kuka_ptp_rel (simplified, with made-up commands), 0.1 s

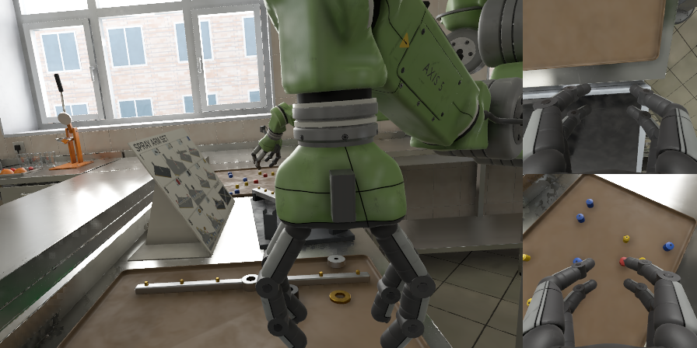R joints 22 43 31 22 149 71 -90, 750 -510 75, 47 -38 -80, -63 -78 0, 42, tips 18 -29 147, 18 29 147, -18 29 147, -18 -29 146. L joints 57 12 80 27 105 165 57, 344 614 147, 0 -1 -100, -98 -18 0, 55, tips 19 36 146, 18 -35 146, -18 -36 146, -18 35 146. Torso joints 677. Base. Camera 320 873 327, 30 -93 -20, -95 -29 -7

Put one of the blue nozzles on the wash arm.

R: PTP_REL {A1 -0.11, A2 -0.33, A3 0.39, A4 0.17, A5 -0.19, A6 0.25, A7 -0.01}
R: GRIP(42.1)
L: PTP_REL {A1 0.13, A2 0.28, A3 -0.44, A4 0.07, A5 0.16, A6 -0.10, A7 0.00}
L: GRIP(54.7)
SET_base({forward 3.4, left -20.8, turn_left 0.89})
